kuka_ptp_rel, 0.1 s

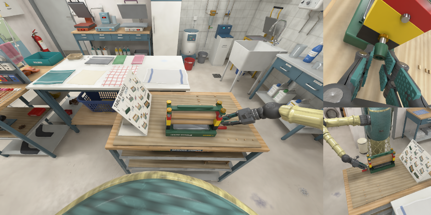R joints 127 67 29 112 -29 -38 70, 649 -300 102, 11 73 -67, 94 15 31, 22. Torso joints 664. Base. Camera 130 13 685, 69 12 -71, 18 -98 0

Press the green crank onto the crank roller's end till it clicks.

PTP_REL {A1 -0.02, A2 -0.22, A3 -0.02, A4 0.25, A5 0.04, A6 0.37, A7 0.14}
GRIP(7.4)
